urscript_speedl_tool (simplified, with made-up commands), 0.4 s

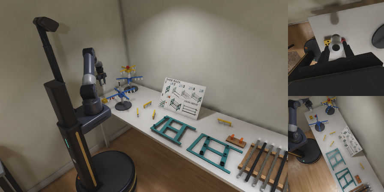R -532 774 1762, 0 100 1, 60 0 80, 44. Base. Camera 960, -5 48 88, 100 10 0

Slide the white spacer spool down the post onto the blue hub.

speedl(in_tool([-0.190, -0.017, -0.143, 0.00, 0.01, -0.12]), a=5)
rq_move(175)
set_base([0.000, 0.000, 0.000])
